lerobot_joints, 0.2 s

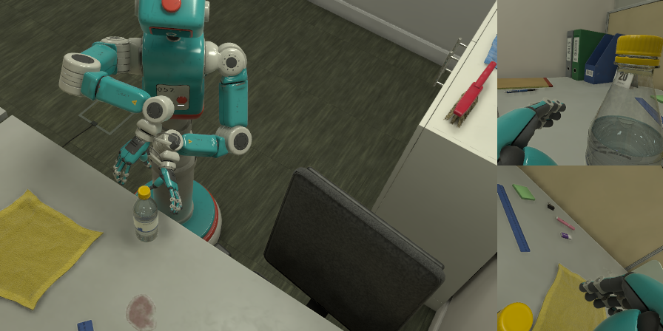R joints 129 21 -105 94 78 -100 118, 416 -81 993, 17 1 -99, 64 -76 10, 63, tips 10 -8 81, 14 70 82, 2 70 83, -8 70 80, -18 67 69. L joints 42 11 -61 110 -29 -79 123, 412 -40 865, 67 -57 -48, -71 -68 -18, 63, tips 10 25 70, 14 -88 70, 3 -88 71, -8 -88 69, -21 -83 54. Torso joints 267. Camera 1154 13 2029, -59 13 -80, 7 99 11
{"right_j1.pos": 129.4, "right_j2.pos": 21.3, "right_j3.pos": -104.9, "right_j4.pos": 94.2, "right_j5.pos": 78.0, "right_j6.pos": -99.7, "right_j7.pos": 118.1, "right_grip.pos": 100, "right_thumb_x.pos": 9.7, "right_thumb_y.pos": -8.0, "right_thumb_z.pos": 81.0, "right_index_x.pos": 13.6, "right_index_y.pos": 69.7, "right_index_z.pos": 82.0, "right_middle_x.pos": 2.2, "right_middle_y.pos": 69.8, "right_middle_z.pos": 83.1, "right_ring_x.pos": -8.3, "right_ring_y.pos": 70.2, "right_ring_z.pos": 80.1, "right_little_x.pos": -18.0, "right_little_y.pos": 66.7, "right_little_z.pos": 68.6, "left_j1.pos": 41.6, "left_j2.pos": 10.6, "left_j3.pos": -60.7, "left_j4.pos": 110.4, "left_j5.pos": -28.6, "left_j6.pos": -79.4, "left_j7.pos": 123.4, "left_grip.pos": 100, "left_thumb_x.pos": 10.3, "left_thumb_y.pos": 24.8, "left_thumb_z.pos": 69.7, "left_index_x.pos": 13.9, "left_index_y.pos": -87.7, "left_index_z.pos": 69.9, "left_middle_x.pos": 2.9, "left_middle_y.pos": -88.0, "left_middle_z.pos": 71.0, "left_ring_x.pos": -7.9, "left_ring_y.pos": -88.4, "left_ring_z.pos": 68.5, "left_little_x.pos": -20.7, "left_little_y.pos": -83.2, "left_little_z.pos": 53.8, "t1.pos": 266.9}

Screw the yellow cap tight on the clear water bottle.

{"right_j1.pos": 132.7, "right_j2.pos": 30.1, "right_j3.pos": -104.5, "right_j4.pos": 107.9, "right_j5.pos": 72.1, "right_j6.pos": -96.4, "right_j7.pos": 120.3, "right_grip.pos": 100, "right_thumb_x.pos": 9.0, "right_thumb_y.pos": -7.8, "right_thumb_z.pos": 80.7, "right_index_x.pos": 13.6, "right_index_y.pos": 69.7, "right_index_z.pos": 82.1, "right_middle_x.pos": 2.2, "right_middle_y.pos": 69.7, "right_middle_z.pos": 83.1, "right_ring_x.pos": -8.5, "right_ring_y.pos": 69.4, "right_ring_z.pos": 80.3, "right_little_x.pos": -18.4, "right_little_y.pos": 68.7, "right_little_z.pos": 67.2, "left_j1.pos": 41.6, "left_j2.pos": 13.3, "left_j3.pos": -59.9, "left_j4.pos": 120.2, "left_j5.pos": -23.4, "left_j6.pos": -89.3, "left_j7.pos": 117.8, "left_grip.pos": 100, "left_thumb_x.pos": 10.4, "left_thumb_y.pos": 24.8, "left_thumb_z.pos": 69.7, "left_index_x.pos": 14.0, "left_index_y.pos": -87.7, "left_index_z.pos": 69.9, "left_middle_x.pos": 3.0, "left_middle_y.pos": -88.4, "left_middle_z.pos": 70.7, "left_ring_x.pos": -7.9, "left_ring_y.pos": -88.6, "left_ring_z.pos": 68.4, "left_little_x.pos": -20.7, "left_little_y.pos": -83.3, "left_little_z.pos": 53.7, "t1.pos": 267.1}
